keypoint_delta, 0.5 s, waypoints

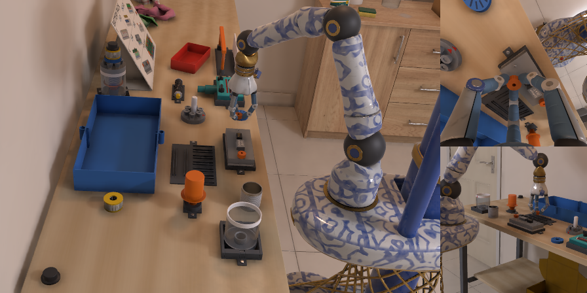R 143 889 1520, -1 100 -1, 44 -1 -90, 19, tips 0 -17 146, 16 9 146, -15 9 146. Base. Camera 994, 5 56 83, 100 -9 0

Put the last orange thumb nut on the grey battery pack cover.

R501522502505500487493501514t500516492i479487487m520488487 B500500500
